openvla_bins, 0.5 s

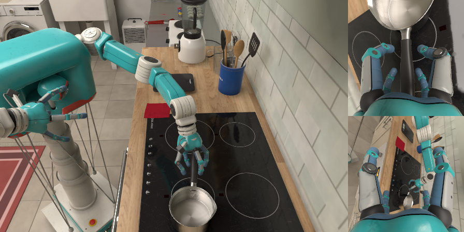R -310 -5 752, 46 -11 88, 89 6 -46, 126, tips 0 -73 123, 72 0 123, 0 72 123, -72 0 123. L 69 175 904, 19 95 25, -89 27 -37, 66, tips 0 40 123, 40 0 123, 0 -40 123, -40 0 123. Camera 801, -1 -76 -65

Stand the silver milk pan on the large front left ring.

128 128 128 128 128 128 255 128 128 128 128 128 128 128 128 128 128 128 128 133 148 137 128 128 128 96 128 121 128 123 128 128 128 133 128 133 128 128
